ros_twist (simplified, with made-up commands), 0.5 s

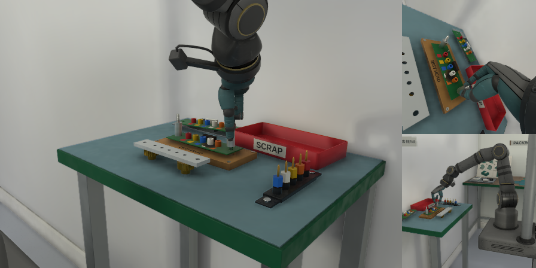R 492 19 51, 0 0 -100, 87 50 0, 2, tips 13 28 104, 13 49 106, 5 37 58. Base. Camera 39 -319 206, 72 64 -27, 67 -74 0

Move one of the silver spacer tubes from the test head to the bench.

twist: {linear: {x: 0.000, y: -0.005, z: 0.083}, angular: {x: 0.00, y: 0.00, z: 0.00}}
gripper: {position: 0.000}
thumb: {thumb_x: 0.000, thumb_y: 0.000, thumb_z: 0.000}
index: {index_x: 0.000, index_y: 0.000, index_z: 0.000}
middle: {middle_x: 0.000, middle_y: 0.000, middle_z: -0.003}
cmd_vel: {linear: {x: 0.000, y: 0.000}, angular: {z: 0.000}}
